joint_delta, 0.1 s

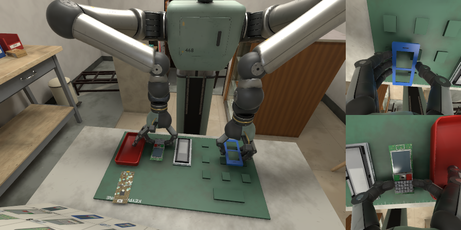R joints 108 35 -121 131 -66 -14 -85, 435 -164 18, 22 -1 -98, -7 -100 0, 34, tips 0 -27 129, 23 94 136, 0 25 131, -23 96 134. L joints 118 19 -128 111 -56 14 -96, 483 108 45, 0 3 -100, -7 -100 -3, 49, tips 0 36 145, 23 -31 147, 0 -31 147, -23 -31 147. Torso joints 710. Base. Camera 917 -84 543, -79 -4 -62, -5 100 0

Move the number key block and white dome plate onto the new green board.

R497501499499502497498497t500502500i500499501m500498499r500500500 L500500500500500500500485t500493499i500505499m500505499r500505499 B500500500
